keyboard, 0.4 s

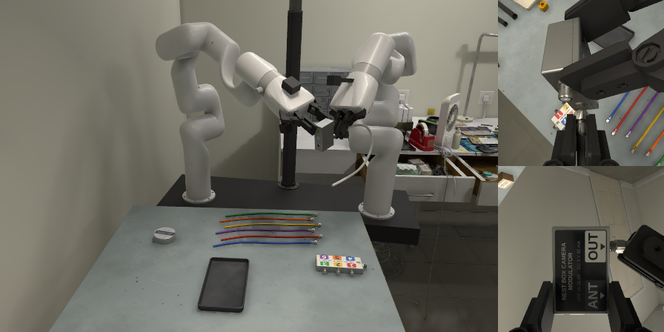R 165 294 999, 65 42 -63, 75 -22 63, 44. L 234 321 1026, -46 73 -51, -59 17 79, 8. Camera 665, 0 38 92, 100 0 0

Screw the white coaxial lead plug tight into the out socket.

R> x10 L> k6 e2 l5 x8
